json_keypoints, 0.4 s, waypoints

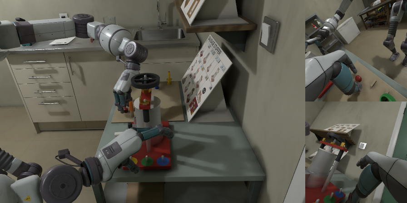R 823 -255 974, 54 51 -67, 63 28 72, 119, tips 21 -14 152, 30 130 154, 6 130 154. L 686 136 886, 1 -1 -100, 36 93 0, 21, tips 22 -29 153, 23 -87 155, 9 -54 93. Base. Camera 875 -734 1419, -6 86 -51, 100 4 -6
{"right": {"points": [758.5, -316.3, 1054.1, 778.9, -274.6, 923.4, 866.7, -235.0, 1023.7], "thumb": [21.3, -13.7, 151.9], "index": [29.9, 129.7, 153.6], "middle": [5.8, 130.3, 154.5]}, "left": {"points": [685.1, 137.0, 1006.3, 693.4, 155.5, 886.2, 678.4, 117.0, 886.4], "thumb": [21.6, -29.0, 153.3], "index": [22.6, -86.9, 155.0], "middle": [8.5, -54.4, 93.2]}, "base": [0.0, 0.0, 0.000]}

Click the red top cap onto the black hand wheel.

{"right": {"points": [758.4, -316.5, 1054.3, 778.8, -274.7, 923.6, 866.5, -235.1, 1023.9], "thumb": [21.2, -13.5, 151.9], "index": [30.0, 129.5, 153.6], "middle": [5.7, 130.2, 154.5]}, "left": {"points": [684.7, 137.1, 998.3, 690.3, 147.4, 878.3, 681.6, 125.1, 878.3], "thumb": [21.6, -38.7, 153.3], "index": [24.2, -74.0, 155.1], "middle": [8.5, -54.6, 92.8]}, "base": [0.1, 0.0, 0.000]}
